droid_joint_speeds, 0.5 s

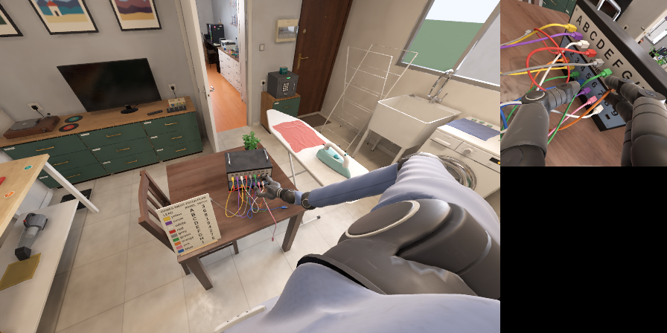R joints 24 71 -78 101 29 -14 126, 715 -488 873, 89 19 -41, 39 -80 46, 42, tips 0 -18 177, 15 46 178, -15 47 178. Torso joints 917. Base. Camera 124 -55 1737, 61 -39 -69, -54 -84 0

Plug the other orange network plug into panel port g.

[0.02, -0.01, 0.02, -0.03, -0.03, 0.01, 0.02, 0.71, 0.000, 0.000, 0.000, 0.000, 0.008, 0.001, 0.000, 0.006, -0.001, 0.000, 0.000, 0.000, 0.000]
